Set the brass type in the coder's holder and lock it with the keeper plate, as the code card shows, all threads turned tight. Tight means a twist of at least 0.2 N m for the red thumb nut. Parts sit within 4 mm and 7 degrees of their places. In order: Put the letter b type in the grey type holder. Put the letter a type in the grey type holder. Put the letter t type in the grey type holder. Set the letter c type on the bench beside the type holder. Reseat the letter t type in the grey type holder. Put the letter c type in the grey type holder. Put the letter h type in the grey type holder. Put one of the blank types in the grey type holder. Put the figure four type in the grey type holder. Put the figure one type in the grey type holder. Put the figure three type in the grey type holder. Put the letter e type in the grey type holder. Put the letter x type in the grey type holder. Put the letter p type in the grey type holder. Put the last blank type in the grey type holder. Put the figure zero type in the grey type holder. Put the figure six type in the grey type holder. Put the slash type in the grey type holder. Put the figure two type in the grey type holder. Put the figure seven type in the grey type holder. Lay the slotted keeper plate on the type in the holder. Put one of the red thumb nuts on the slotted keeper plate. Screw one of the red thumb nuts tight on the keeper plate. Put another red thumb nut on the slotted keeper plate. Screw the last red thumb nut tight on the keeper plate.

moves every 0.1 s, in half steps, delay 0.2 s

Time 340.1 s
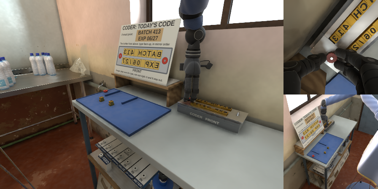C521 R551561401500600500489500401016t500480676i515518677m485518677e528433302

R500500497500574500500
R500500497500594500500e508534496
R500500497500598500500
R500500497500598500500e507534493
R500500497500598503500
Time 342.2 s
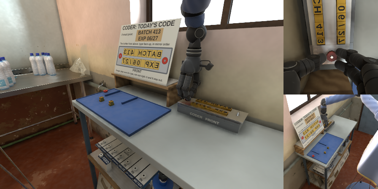C521 R551559401499600500422499437018t500479675i515520677m485520677e530438299

R494512501500412500500t500501501i500499501m500499501
R496508499500444500500t500503501i500496501m500496501e496490512
R497502500t500498501e498496506
Rt500499500i500500499m500501500e502510504
R498504499500500500500t500506497i500497498m500497498
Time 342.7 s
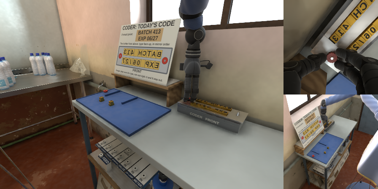C521 R551561401500600500488500401017t500479677i515519678m485519678e528433302

Rt500512495i500494497m500494497
R497502500500508500500t500515495i500491497m500491497
R498500499500540500500t500513495m500491497
R498500499500572500500m500490497
R500502497500590500500e508532489
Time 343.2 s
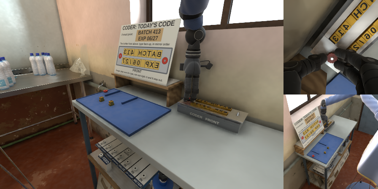C521 R551561401500600500484500401014t500481675i515517677m485518677e528433302

R498502499500588500500
R498500499500558500500
hold
hold
hold
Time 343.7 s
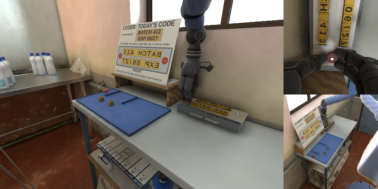C521 R552561401500600500430500428014t500482675i515517677m485518677e530439300

R497500498500542500500
R497500498500582500500e505526496
R497500498500598500500
R497500498500594500500
R498500499500560500500
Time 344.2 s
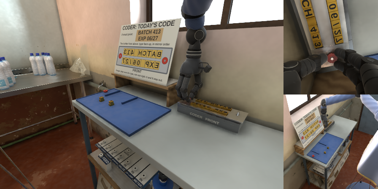C521 R552561400500600500412500452014t500482675i515517677m485518677e530441299

R497500500500524500500
hold
hold
Rt500509497i500495498m500492497
Rt500503499i500498499m500497499
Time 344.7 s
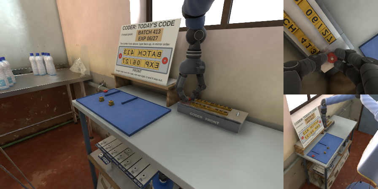C521 R552561400500600500400500494014t500482675i515517677m485518677e531445298

Rt500499500i500501500m500501500
Rt500498500i500502500m500502500
Rt500498500m500502500
hold
R497498500500494500500i500501500
R497492500500460500500
R496484502500422500500t500499500i500501500e495474511
R494482501500404500500e493468513
R494490501500404497500i500501500m500501500e495476511
